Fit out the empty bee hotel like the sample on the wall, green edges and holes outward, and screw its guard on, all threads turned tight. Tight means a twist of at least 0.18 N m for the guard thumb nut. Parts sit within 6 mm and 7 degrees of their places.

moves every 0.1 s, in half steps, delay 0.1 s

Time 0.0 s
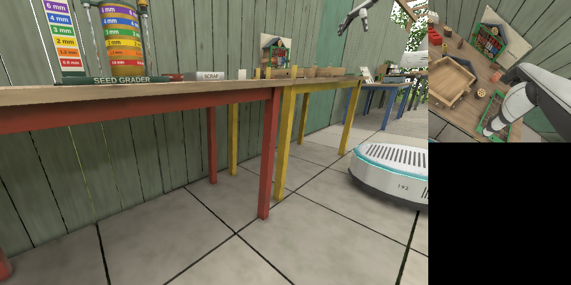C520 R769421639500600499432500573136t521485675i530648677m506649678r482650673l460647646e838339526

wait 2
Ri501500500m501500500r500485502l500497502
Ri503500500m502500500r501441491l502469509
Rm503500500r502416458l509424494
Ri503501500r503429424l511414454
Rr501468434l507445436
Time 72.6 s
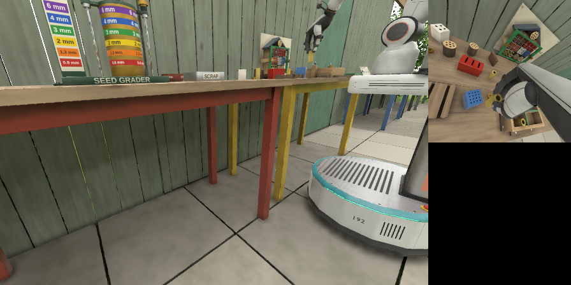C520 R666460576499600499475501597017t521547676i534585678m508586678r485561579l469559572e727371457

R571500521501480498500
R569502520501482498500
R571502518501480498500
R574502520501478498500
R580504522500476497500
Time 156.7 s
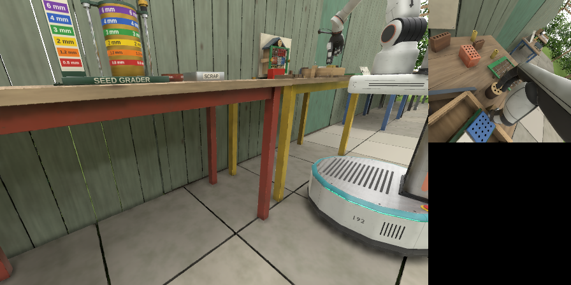C520 R737473645499600500559500581070t522521677i533612678m509612678r486557594l469556584e718376516

R511498515498540499500
R512500514498540499500
R512500514498538499500
R510500514498538499500
R511500515498538499500
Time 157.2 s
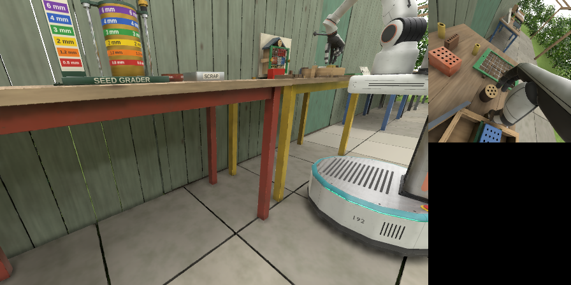C520 R740473649499600500582501557070t522521677i533612678m509612678r486557594l469556584e716382527

R512500514498538499500
R512500514500538500500
R511500513500538500500
R511500513500538500500
R510500514498538499500
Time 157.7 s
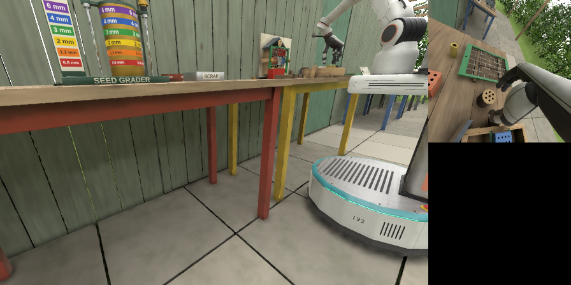C520 R744473654499600500598501520070t522521677i533612678m509612678r486557594l469556584e715392540

R511502515498536499500
R511508513499534502500
R509520509499528502500
R507528505500520500500
R504520501
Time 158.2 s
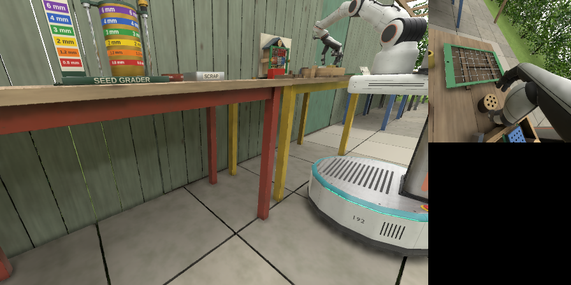C520 R746475658499600500599501487070t522521677i533612678m509612678r486557594l469556584e715408553

R501504498500502500500
hold
hold
R501514496
R500530493
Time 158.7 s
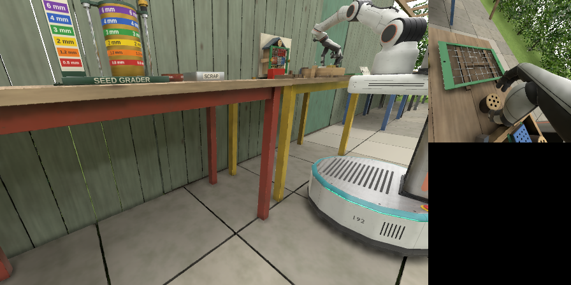C520 R747478658499600500599501483070t522521677i533612678m509612678r486557594l469556584e715412555

R500534493
R501528496500500500500
R500514497
R500504497
hold
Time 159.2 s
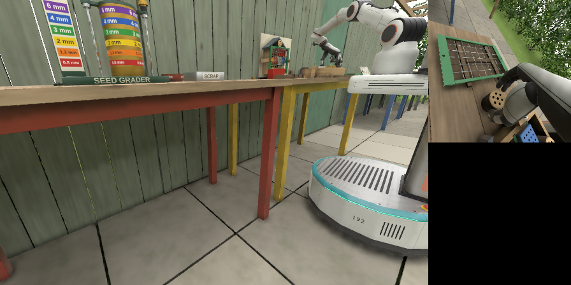C520 R747485658499600499599501483070t522521677i533612678m509612678r486557594l469556584e715412555

hold
Rt500503500i500497500m500497500
Rt500505500i500495500m500494500
hold
Rt499505500i500495500m500494500
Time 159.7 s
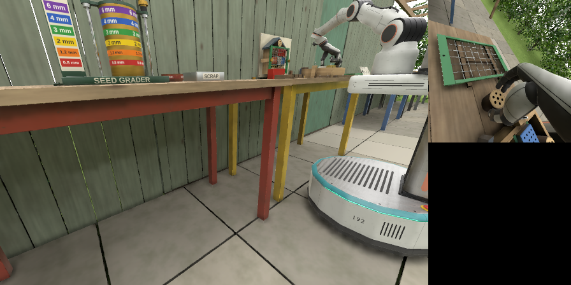C520 R747485658499600499599501483063t522524677i533608678m509608678r486557594l469556584e715412555

Rt499504500i500495500m500494500
Rt500504500i500495500m500494500
Rt500505500i500495500m500494500
Rt500500499i500495500m500499500
Rt500501500i500499500m500499500
Rt501513498i500495499m500494498r500500498l501500499
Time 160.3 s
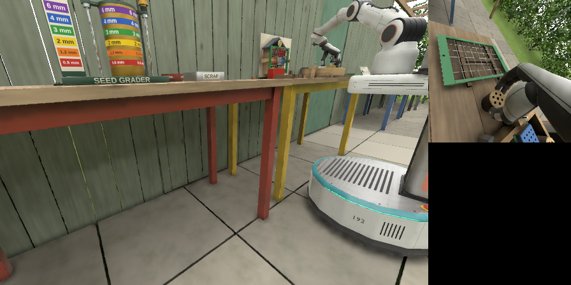C520 R747485658499600499599501483052t521528677i533601678m509601679r486557594l469556584e715412555

Rt502525495i499491498m500489496r500500496l501501496
Rt503533492i499486497m500485495r500500496
R500492497t502531492r500500496l501501496
R501470496t502531492i498484496m499484494r500500496l501501497
R499440494r500500496l501501497
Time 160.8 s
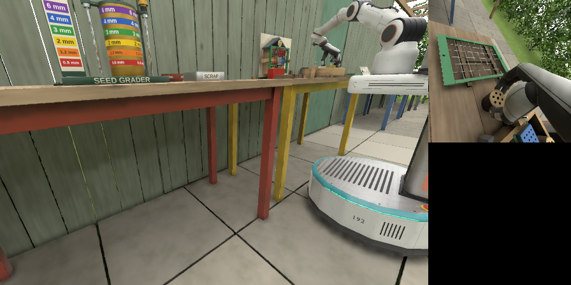C520 R747485658499600499599501483048t522531676i534600678m509600678r486557590l470557581e715412555

R498412486r500501496l500501497
R496400478m500484495r500501496l500501497
R492398460502498501500
R487408442r499501496l500501497
R484430425502498501500
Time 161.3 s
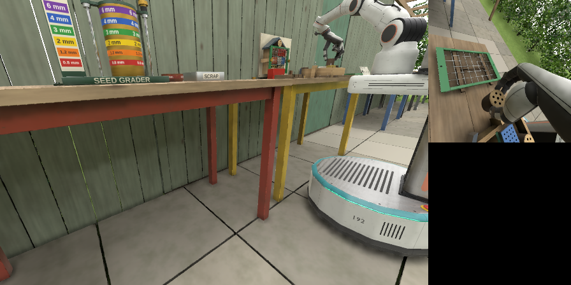C520 R746464653498600500599502484048t522531676i533600678m509600678r486558583l470559575e715403550

R483456417500498503500
R481478406502498504500r500502498l500500499
R478492399503498502500
R479506397502498501500
R481518406500498503500
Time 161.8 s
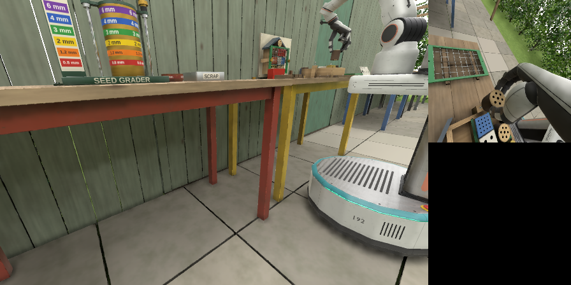C520 R741453633496600503599504486048t521531676i534600678m509600678r486559580l469559573e714380524

R485532428
R491540457499498502500
R495532479
R499512492
hold
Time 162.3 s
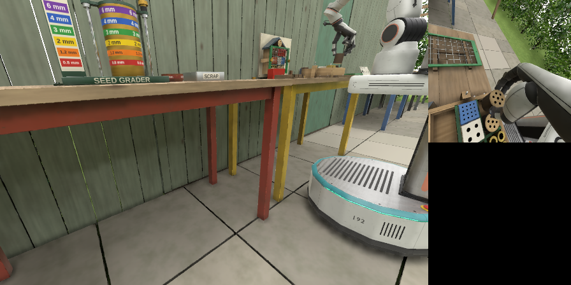C520 R737462614495600505599506488048t521531676i534600678m509600678r486560579l469559572e714373509

hold
hold
hold
R501504498500502500500
R501512498
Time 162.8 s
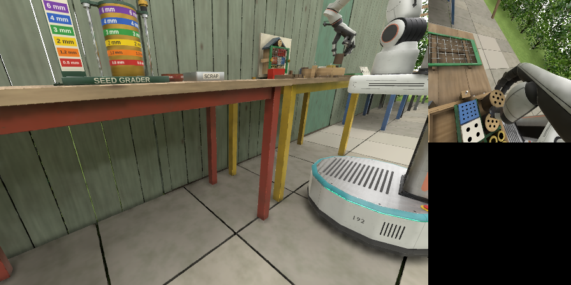C520 R737462614495600505599506488048t521531676i534600678m509600678r486560579l469559572e714373509

R501516498503502500500
R500516497
R498516499
R498516499
R500514497
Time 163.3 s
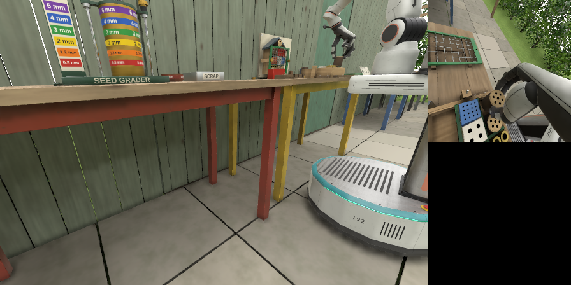C520 R737467614495600506599506486048t521531676i534600678m509600678r486560579l469559572e714374510

R500510497
R502506497
R503502495
R500500497497500498500
R496502502493500495500
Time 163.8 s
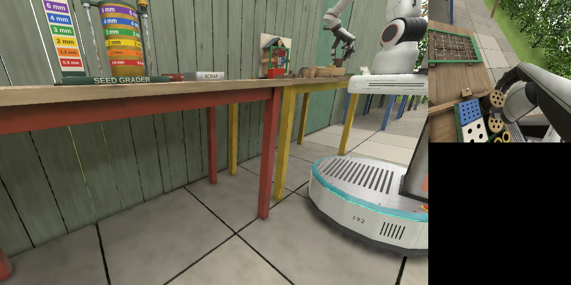C520 R738469614495600506599506487048t521531676i534600678m509600678r486560579l469559572e714374511

R495506507492500494500
R497506505493500495500
R496502502495500497500
hold
R500498497
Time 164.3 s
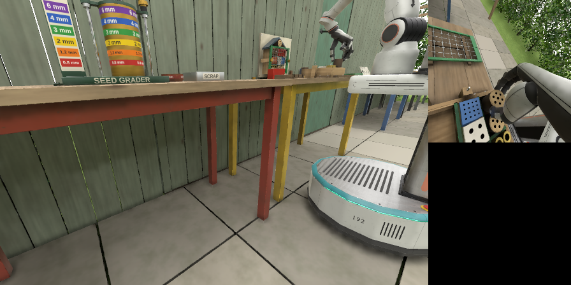C520 R737471615499600499599501486048t521531676i534600678m509600678r486560579l469559572e713376516

hold
hold
R501498498
hold
R503498500
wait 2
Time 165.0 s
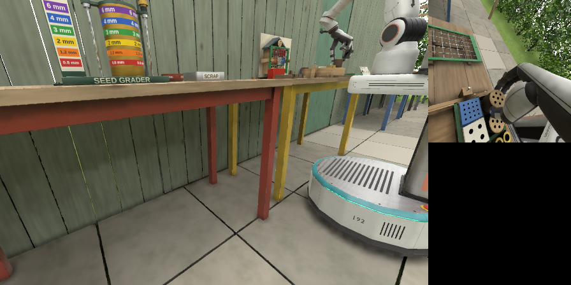C520 R737471615499600499599501486048t521531676i534600678m509600678r486560579l469559572e713376516

hold
R498522499
R496542499503498500500
R498544499
R498528499
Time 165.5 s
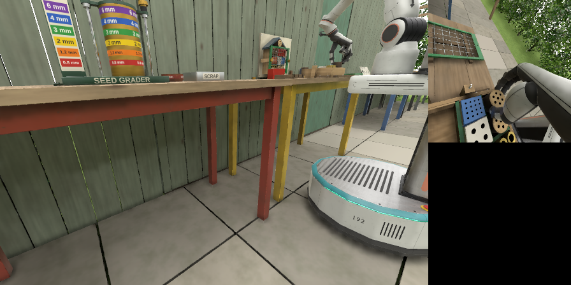C520 R737477615499600500599501487048t521531676i534600678m509600678r486560579l469559572e713377517

R501512498
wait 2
R500498497
Rt502523495i499488497m500488496r500501500
Rt500508499i500496499m500496499
Rt500499500i500501500m500501500r500499500
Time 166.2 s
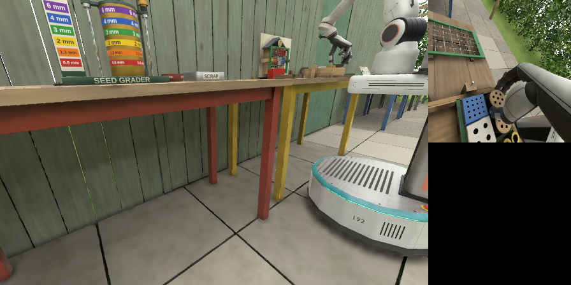C520 R737480615499600501599501487048t521530677i534600678m509600678r486560579l469559572e712377518

Rt500499500i500502500m500501500r500499500
Rt500499500i499502500m500502500
Rt500499500i500502500m500502500
Rt500495500i500506500m500507500r500500502l500499502
Rt500496500r500497504l500500504
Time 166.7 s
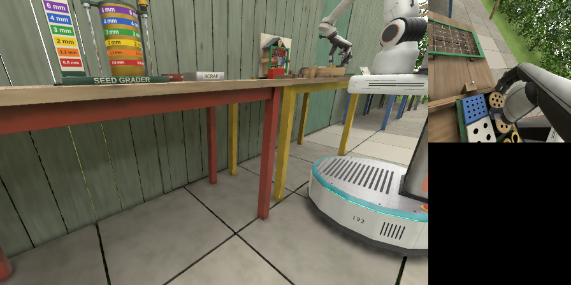C520 R737480615499600501599501487053t521528677i533603678m509602678r486560580l469559572e712377518

Rt500497500r500498508l501497507
Rl501499504
R498496499r500500504l501498506
R500486500t500497500r500500503l501498504
R501474498r500500503l501498504
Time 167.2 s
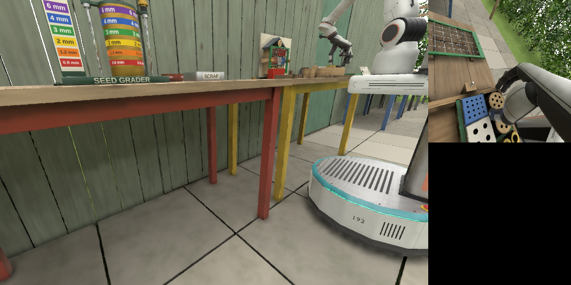C520 R737479615499600501599501487061t521526677i534608678m509609678r486557588l469557579e712377518

R501470498t500499500r500500503l500500502
R500474497t500501500r500500503l500500502
R500486497r500500503
hold
hold
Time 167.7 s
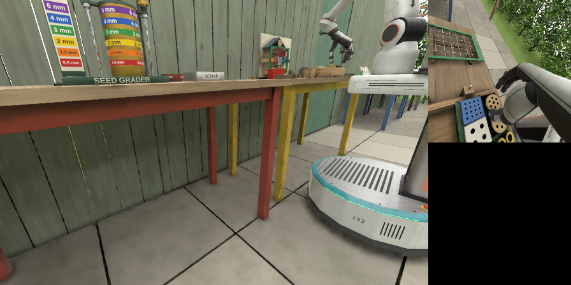C520 R737474615499600501599501487063t521524677i534608678m509609678r486557593l469555584e713376516

R473500508500492500500t500503500i500497500m500496500
R444498517500482500500t500508500i500491500m500491500
R418498523500474500500t500512500i500488500m500487500
R403498527500470500500t500511500i500488500m500488500
R394498528500468500500t500504500i500495500m500494500
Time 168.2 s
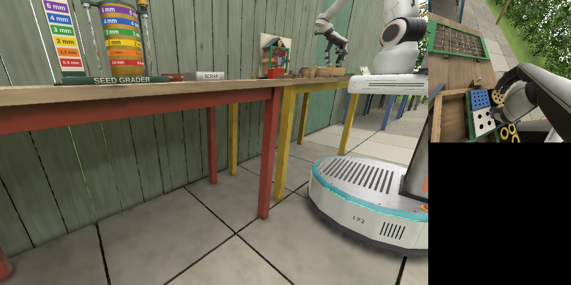C520 R727474618499600500600501499047t522532677i534600678m509600678r486557593l469555585e710376517

R393498530500466500500t500503500i500497500m500497500
R396498532500466503500t500500499m500498500
R395500531500466503500t500507498i499495499m500496498r499500498l501501498
R395498531500466503500t499500500i500499500m500500499r499500500l501500500
R393498530500466503500t500505500i500497500m500498499r500500499l500500499
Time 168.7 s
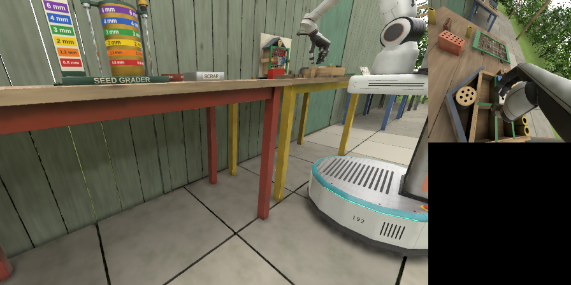C520 R698474627500600499596500529032t522539676i534593678m509592678r486557593l470555584e701379520

R396498529503468502500t501508499i500496499m500497499r500501496l500500497
R395498531503466502500t500499500i500501500m500501500r500500501l500500501
R395498531500466503500t500497501m500503501
R398498530500466503500r500500503
R403498530500468503500r500500501
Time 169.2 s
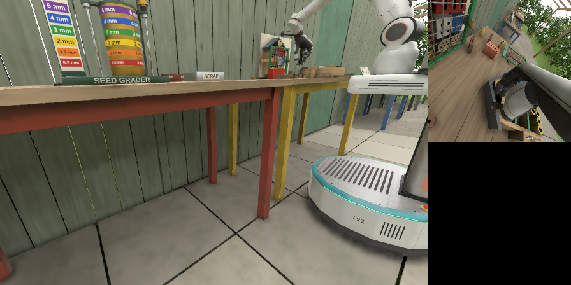C520 R669474635500600499582501557029t522541676i534591678m509592677r486557593l469555584e692384524

R402498528502468504500
R404502528502470504500
R406502529503470502500
R410504527502470501500
R418506526500472503500
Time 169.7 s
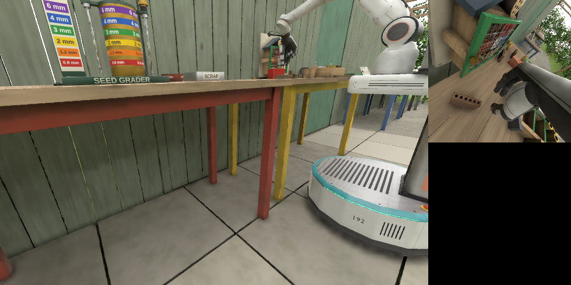C520 R645474643500600498564501577031t522540677i534593678m509593678r486557594l469555585e682392530

R432510520502478504500
R450514516503484502500
R471508509502490501500
hold
hold
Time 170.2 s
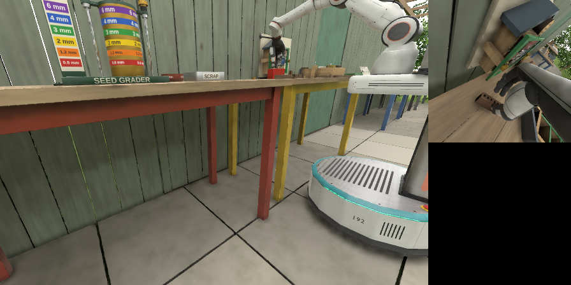C520 R626478649501600498546501589031t522540677i534593678m509593678r486557594l469555585e675401534

hold
hold
hold
R501516498500502503500
R501530498
